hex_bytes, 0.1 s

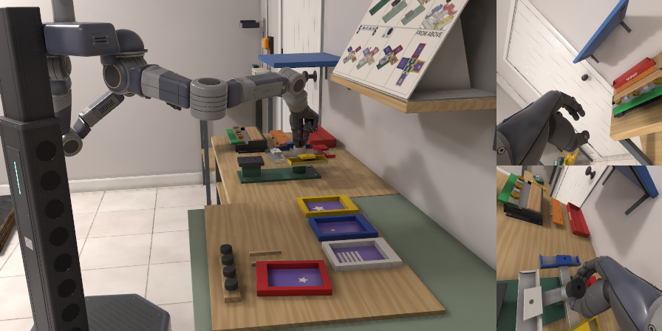R 157 403 1503, 0 100 0, 47 0 89, 31, tips 15 25 124, 24 72 125, 6 71 125, -10 40 62, -21 39 56. L -274 355 1942, 50 77 40, -70 63 -34, 27, tips 15 -26 124, 24 -68 125, 6 -68 125, -10 -40 66, -22 -39 60. Base. Camera 517, -1 31 95, 100 2 0

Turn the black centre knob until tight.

8057FD8018027F49C9D448037F380A8008008008008008008018007EB800800800800800800800800800B8B800800800800800800800800800800800800800800800800800800
